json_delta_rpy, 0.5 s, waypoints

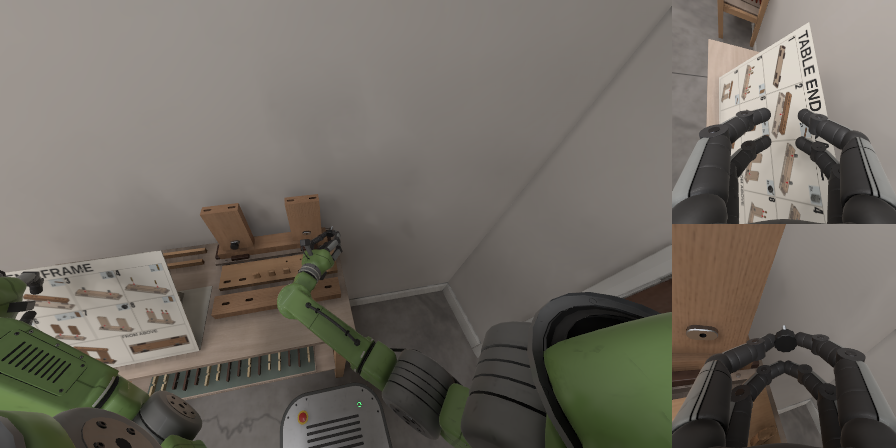R 554 -75 962, 84 -49 -21, -37 -82 44, 18, tips 18 -15 145, 18 19 146, -18 5 145, -18 -5 145. L 376 551 1131, 45 54 -71, 88 -13 46, 29, tips 18 23 147, 18 -23 147, -18 -23 147, -18 22 146. Base. Camera 109 -12 1547, 65 -12 -75, -17 -98 0

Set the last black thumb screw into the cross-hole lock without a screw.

{"right": {"position": {"x": -5.7, "y": 47.6, "z": -12.6}, "rotation": {"roll": -45.3, "pitch": 16.1, "yaw": 11.6}, "grip": 0.03, "thumb": {"thumb_x": 1.0, "thumb_y": 27.2, "thumb_z": -15.5}, "index": {"index_x": 0.0, "index_y": -40.1, "index_z": -23.0}, "middle": {"middle_x": 0.0, "middle_y": -35.7, "middle_z": -26.7}, "ring": {"ring_x": 0.0, "ring_y": 35.8, "ring_z": -26.8}}, "left": {"position": {"x": -0.2, "y": 0.0, "z": 0.1}, "rotation": {"roll": 0.1, "pitch": 0.0, "yaw": 0.0}, "grip": 0.24, "thumb": {"thumb_x": -0.2, "thumb_y": 0.5, "thumb_z": 0.1}, "index": {"index_x": 0.0, "index_y": -0.2, "index_z": 0.6}, "middle": {"middle_x": 0.0, "middle_y": 0.6, "middle_z": 0.3}, "ring": {"ring_x": 0.0, "ring_y": -0.2, "ring_z": -0.1}}}
